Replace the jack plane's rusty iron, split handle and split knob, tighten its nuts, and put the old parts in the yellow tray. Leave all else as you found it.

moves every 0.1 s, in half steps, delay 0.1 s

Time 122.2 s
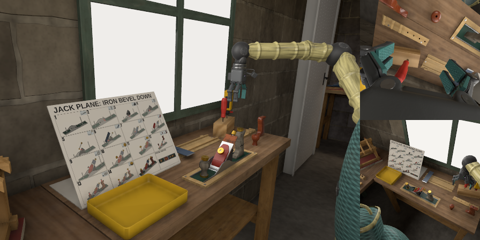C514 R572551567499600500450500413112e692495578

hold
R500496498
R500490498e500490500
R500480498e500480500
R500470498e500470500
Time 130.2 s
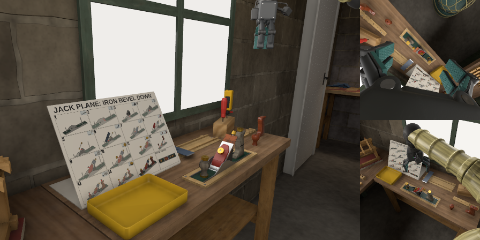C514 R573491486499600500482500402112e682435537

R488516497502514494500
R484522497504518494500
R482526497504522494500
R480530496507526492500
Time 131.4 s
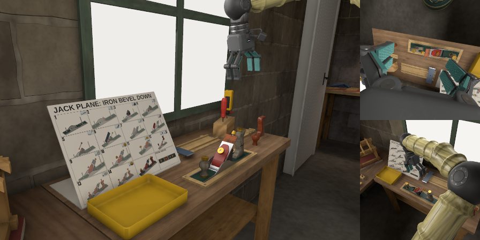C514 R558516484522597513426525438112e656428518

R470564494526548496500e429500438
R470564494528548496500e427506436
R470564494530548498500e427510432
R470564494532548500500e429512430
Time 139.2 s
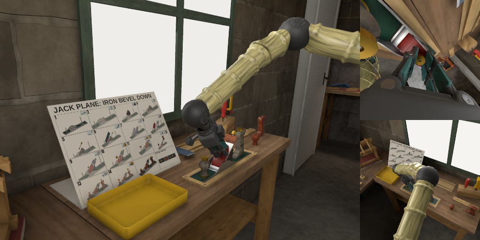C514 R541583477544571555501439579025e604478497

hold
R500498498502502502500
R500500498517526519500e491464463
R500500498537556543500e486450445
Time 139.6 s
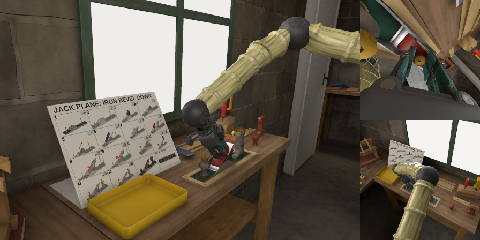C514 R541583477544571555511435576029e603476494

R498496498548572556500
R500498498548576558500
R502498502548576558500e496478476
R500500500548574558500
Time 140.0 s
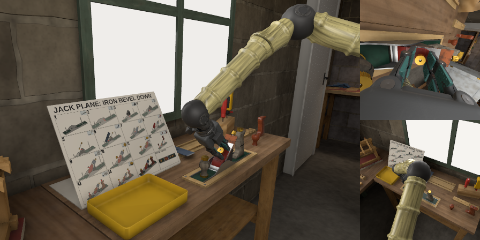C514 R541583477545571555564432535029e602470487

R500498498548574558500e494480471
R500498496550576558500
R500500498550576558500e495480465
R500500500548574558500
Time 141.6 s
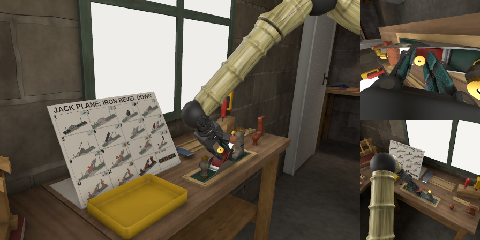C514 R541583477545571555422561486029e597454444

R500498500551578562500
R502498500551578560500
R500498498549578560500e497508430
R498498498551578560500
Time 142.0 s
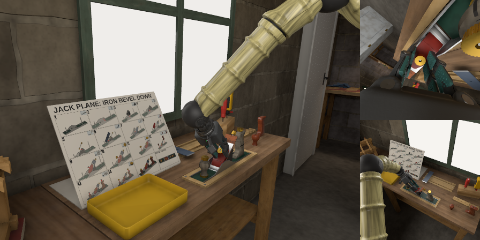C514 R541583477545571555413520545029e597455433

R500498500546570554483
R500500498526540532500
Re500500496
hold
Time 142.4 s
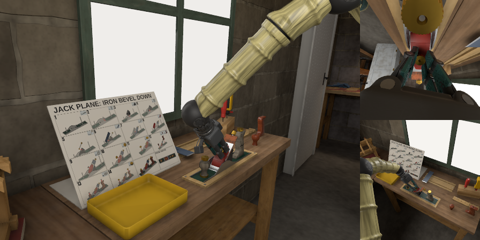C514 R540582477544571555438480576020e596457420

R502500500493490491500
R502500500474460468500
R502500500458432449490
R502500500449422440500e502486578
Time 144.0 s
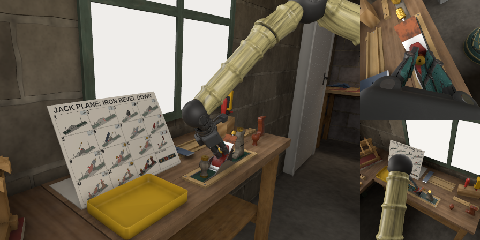C514 R541582477544571555539540417019e599458466

R500500500451424440500
R500500500450426442500e505524542
R500500498450426442500
R500500500450424442500e505524539
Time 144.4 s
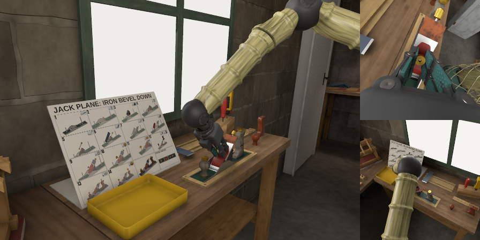C514 R541582477544571555585485450019e600463477

R500500500450426442500
R500500500450426442500e505524535
R500500500450426442500
R500500500450424442500e505524533
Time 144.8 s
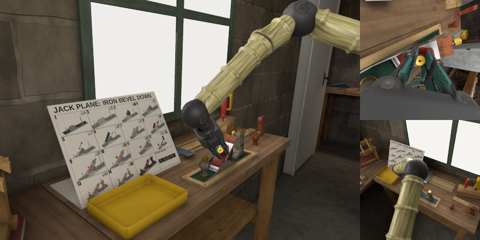C514 R541582477544571555579440514019e601467484

R500500500452424442500
R500500500452426442500
R500500500454428444500e504520522
R500500500463444457500
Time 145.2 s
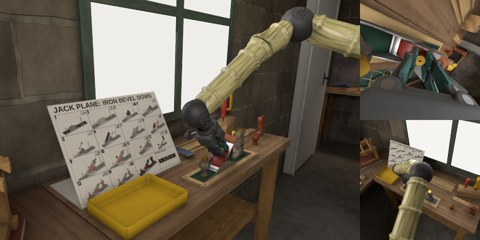C514 R541582477544571555525432569019e602471490

R500500500482474479500
R500500500496494494500
hold
hold
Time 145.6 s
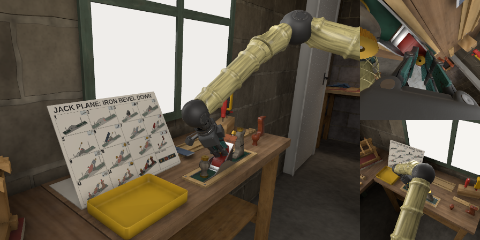C514 R541582477544571555501439579019e603474492

R500500500500500500510
hold
hold
R500498498
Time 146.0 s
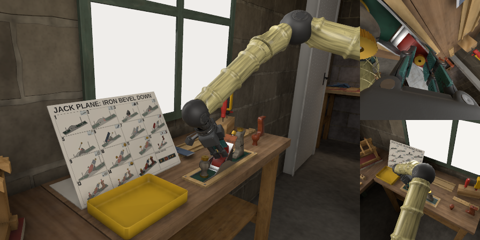C514 R541582477544571555501439579029e603473492

R500500498511518513500e494482475
R500500498531548537500
R500496498544568552500
R500498498548574558500
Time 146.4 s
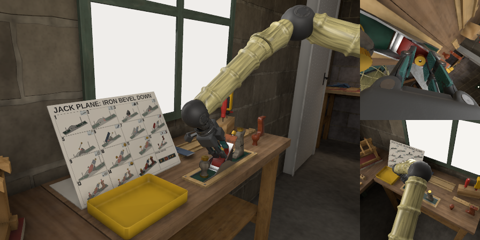C514 R540583477544571555530431565029e602470488

R500498500550576558500
R500500500550576558500
R500500498548574558500
R500498498548574558500e496480470
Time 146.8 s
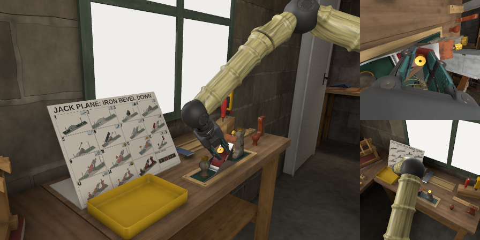C514 R540583477544571555585447500029e600463478

R500498500550576558500
R500500500550576558500
R500500498550576558500e495480458
R500496498549576560500
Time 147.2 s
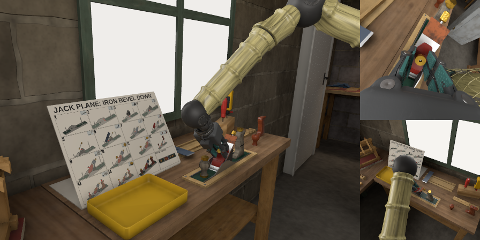C514 R540583477545571555579497439029e599459469

R502498500549578560500
R500500500549578560500e496484448
R498500498551578560500
R500498498551578560500
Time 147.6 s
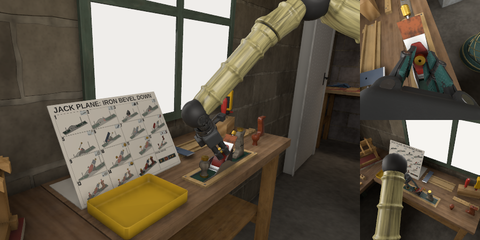C514 R541583477545571555531545416029e598456461

R500498500551578560500e495490441
R500498500546572556500
R500500500542564549500
R500500500542564549500e497498460
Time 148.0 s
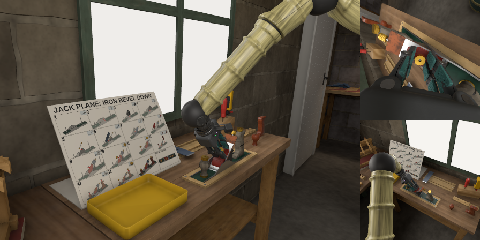C514 R541583477545571555456571445029e597454444

R500498498546570556500
R502498500549578560500e499500442
R502498498551580560500
R500498498551578560500
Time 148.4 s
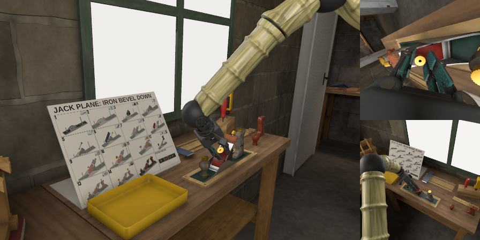C514 R541583477545571555416554498029e597454436

R498498498551578560500e498512428
R500500500551578560500
R500500502551578562500
R500500500542564549483
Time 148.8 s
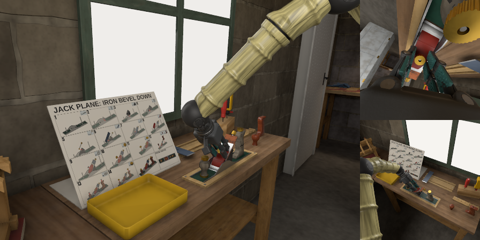C514 R541583477545571555421503561029e596457420

R500498498522532526500
R500500500506508506500
hold
hold
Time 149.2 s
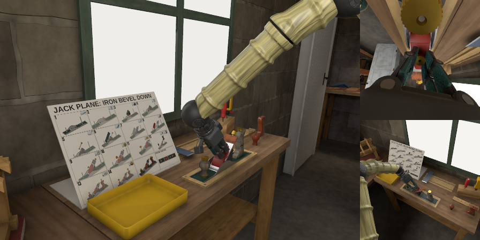C514 R540582476544571555438480576019e597460412

hold
R502500500491484487490e500490522
R502500500471454464500
R502500500454430446500
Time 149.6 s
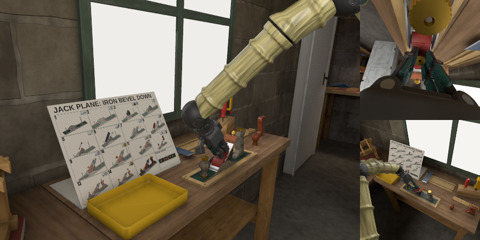C514 R540582476544570556429489570019e596459414

R502500500449422440500
R500500500447422438500
R500500500447422438500e501488586
R500500500447422438500
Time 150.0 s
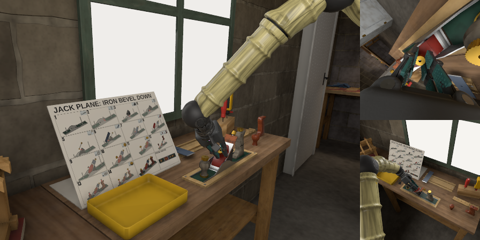C514 R541582476544570556411544514019e597455427

R500500500447422438500
R500500500447422438500e504502579
R500500500449422438500
R500500500449422438500
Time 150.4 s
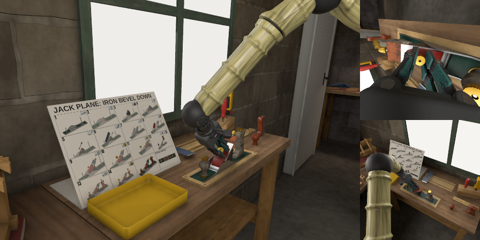C514 R541582477544571555460571442019e597454448

R500500500449422438500e505512571
R500500500449422438500
R500500500447422438500
R500500500449420440500e507516563
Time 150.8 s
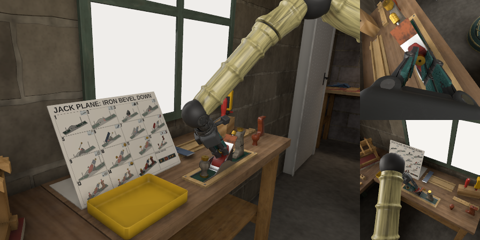C514 R541582477545571555534544417019e598457461

R500500500449420440500
R498500500449422440500
R498500500451424440500e506522549
R498500498450424442500
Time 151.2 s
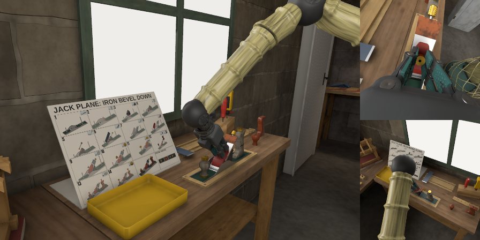C514 R541582477544571555581495441019e599459470

R500500500450426442500
R500500500450426442500e505524541
R500500498450424442500
R500498498450426442500
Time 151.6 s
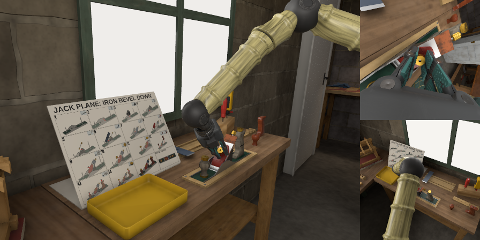C514 R541582477544571555584446502019e600464479

R500498498450426442500e505524535
R500498498450424442500
R500498500450424442500
R500498500454428444500e504522526
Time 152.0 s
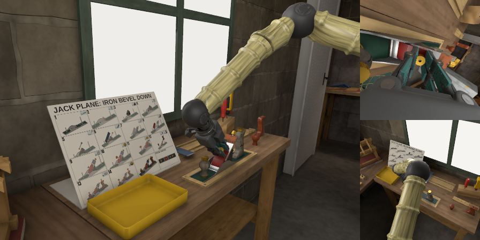C514 R541582477544571555535430562019e602468486

R500498500471454464500
hold
R500498498498498498500
hold
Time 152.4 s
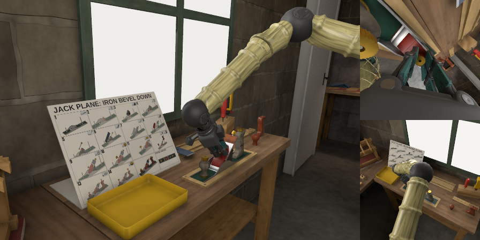C514 R541582477544571555501438579019e602471490

R500498500500500500510
hold
hold
R500500498
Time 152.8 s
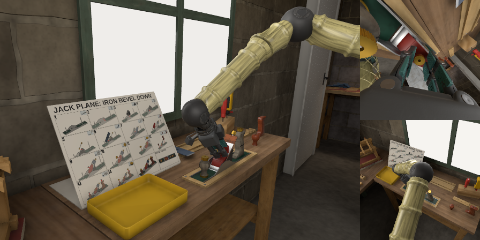C514 R540582477544571555501439579029e602471490

R500502498502504502500
R500500498518528521500e493472463
R500500498539558543500
R500496496548572556500
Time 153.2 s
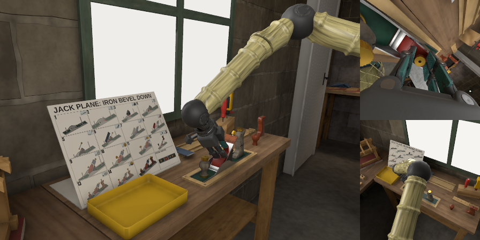C514 R540582477545571555528431566029e601467484

R502498500548576558500
R500498502547576560500
R500500500550574558500e495480463
R500498498550576558500
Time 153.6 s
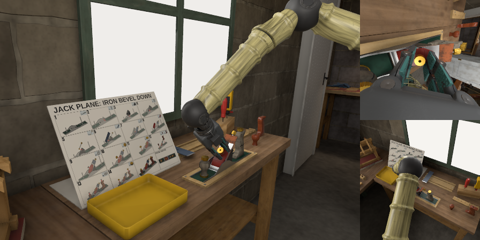C514 R540582477544571555577438518029e600463477

R500500498548576558500
R500498500550576558500e495480456
R500498498549576560500
R500498498551578560500
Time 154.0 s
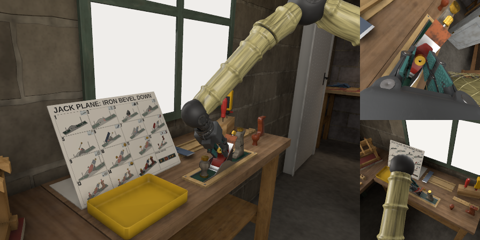C514 R540582477544571555584489446029e599458466

R500500500551580560500e494486445
R500500500551578562500
R500498500551578562500
R500498498551580560500e497490440
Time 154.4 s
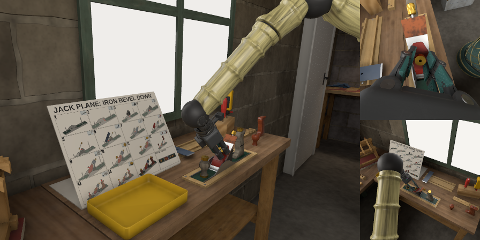C514 R540582477544571555540539417029e598455456

R500498498551580560500
R500500500548574558500e498496454
R500498500544566552500
R500498500540564549500e497500456
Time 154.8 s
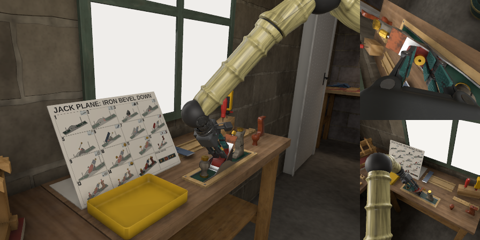C514 R540582477544571555462570440029e597454441

R500498498544568552500
R500500498548574556500
R500500498551578560500e497510430
R500498500551578562500
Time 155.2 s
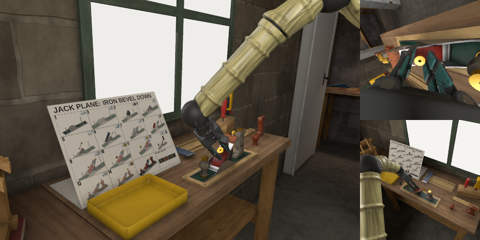C514 R540582476545571555416555498029e596455427

R502498500551578560500
R500500500551578560500
R500500498548572556500e500518450
R500500498542564549500e501502492
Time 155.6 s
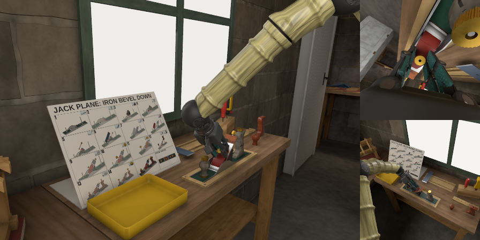C514 R540582476544571555420504559029e597459413

R500498502533552539483e499498508
R500500502518528521500
hold
hold
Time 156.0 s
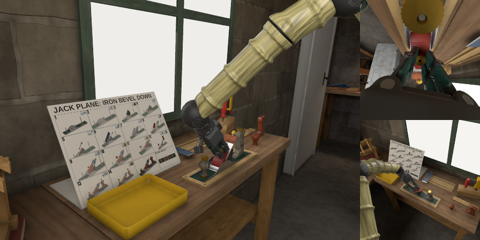C514 R540582477545571555438480576019e596459414

R500498498491486489500e501492516
R500498498470456468500
R500498498454432448490
R500498498449422440500e502478578
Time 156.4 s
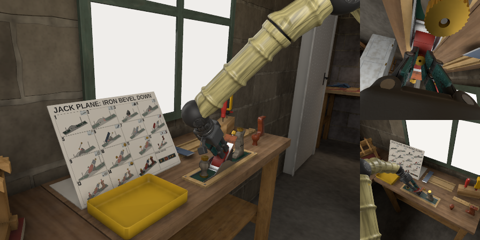C514 R540582477544571555421501562019e596458418

R500498498447420438500
R500498498447422440500
R500498498449422440500e504492579
R500498498449422440500
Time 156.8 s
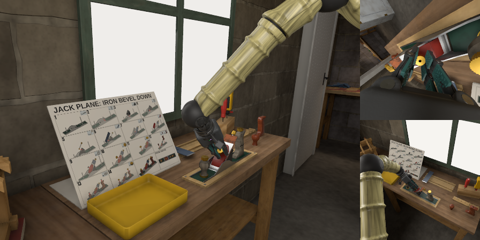C514 R540582477544571555416554498018e597454433

R500498498447422440500
R500498498449422438500e504506575
R500498498449422438500
R500498498449422438500
